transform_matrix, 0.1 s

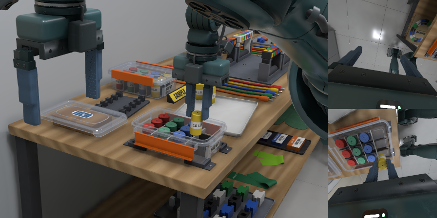R 375 -5 864, 0 1 -100, -100 -1 0, 24. L 396 380 1000, 0 0 -100, 0 -100 0, 110. Base. Camera 3 802 1213, 46 -81 -36, -86 -50 4
right matrix: 0.005 -1.000 -0.002 0.375 -1.000 -0.005 0.009 -0.005 -0.009 0.002 -1.000 0.864; gripper: 0.024
left matrix: 1.000 0.001 0.000 0.396 0.001 -1.000 0.001 0.380 0.000 -0.001 -1.000 1.000; gripper: 0.110
base: 0.000 0.000 0.000

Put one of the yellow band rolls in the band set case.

right matrix: 0.006 -1.000 -0.003 0.375 -1.000 -0.006 0.008 -0.005 -0.008 0.003 -1.000 0.858; gripper: 0.022
left matrix: 1.000 0.001 0.000 0.397 0.001 -1.000 0.000 0.380 0.000 0.000 -1.000 1.000
